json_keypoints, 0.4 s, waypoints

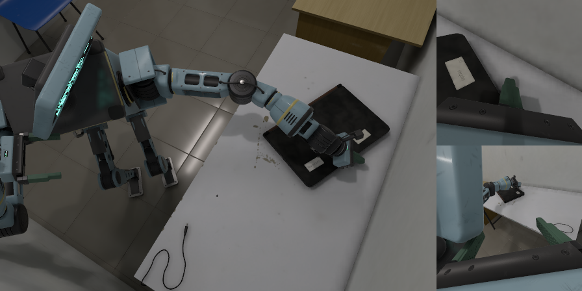R 365 -5 1107, 1 91 -42, 100 0 1, 110. L 518 899 777, 32 70 -64, 91 -42 -1, 0. Camera 827 386 1807, -45 4 -89, 27 96 -9
{"right": {"points": [363.6, -113.8, 1157.4, 299.6, -4.6, 1106.3, 429.6, -5.1, 1107.7]}, "left": {"points": [479.4, 815.0, 853.1, 526.9, 894.8, 776.5, 508.7, 903.2, 776.6]}}

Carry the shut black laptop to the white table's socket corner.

{"right": {"points": [363.3, -114.0, 1157.5, 299.3, -4.8, 1106.4, 429.3, -5.3, 1107.8]}, "left": {"points": [445.3, 804.8, 852.9, 491.4, 885.1, 775.8, 473.1, 893.2, 776.0]}}
